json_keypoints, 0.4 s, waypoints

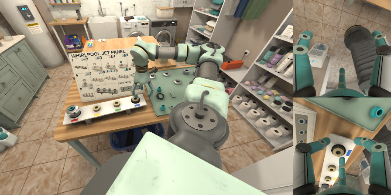R 336 -477 111, 0 0 -100, -60 80 0, 65, tips 0 -41 146, 35 20 146, -35 20 146. L 483 88 261, 0 0 -100, 0 -100 0, 142, tips 0 82 147, 71 -41 147, -71 -41 147. Base. Head -59 45. Camera 68 -72 558, 36 -61 -71, -86 -51 0
{"right": {"points": [335.3, -476.9, 230.8, 361.4, -511.0, 110.9, 309.8, -442.9, 110.7], "thumb": [0.0, -40.6, 146.4], "index": [35.4, 20.2, 146.4], "middle": [-35.3, 20.4, 146.3]}, "left": {"points": [483.5, 87.9, 381.2, 483.3, 7.0, 261.1, 483.2, 169.1, 261.3], "thumb": [0.0, 82.0, 146.6], "index": [71.1, -41.0, 146.5], "middle": [-71.1, -41.0, 146.5]}, "base": [0.0, 0.0, 0.000], "head": [-1.034, 0.785]}

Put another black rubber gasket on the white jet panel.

{"right": {"points": [218.2, -615.3, 229.5, 244.1, -649.8, 109.6, 192.3, -581.2, 109.4], "thumb": [0.0, -40.9, 146.5], "index": [35.8, 20.2, 146.4], "middle": [-35.6, 20.6, 146.3]}, "left": {"points": [483.0, 87.6, 381.4, 482.9, 6.7, 261.4, 482.8, 168.8, 261.5]}, "base": [-0.1, 0.1, 0.001]}
